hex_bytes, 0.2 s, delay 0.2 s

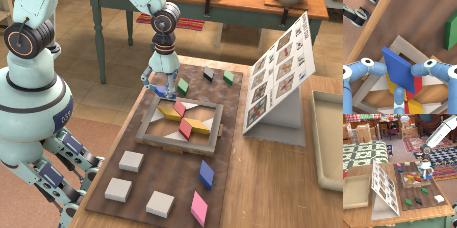R -1 675 984, -1 100 0, 99 1 -11, 41, tips 0 -31 133, 24 13 133, -24 12 132. Base. Camera 750, 2 62 79, 100 -4 0

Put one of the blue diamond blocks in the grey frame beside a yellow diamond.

6497C68208027F54E0D14800800800800800800800800800800800800
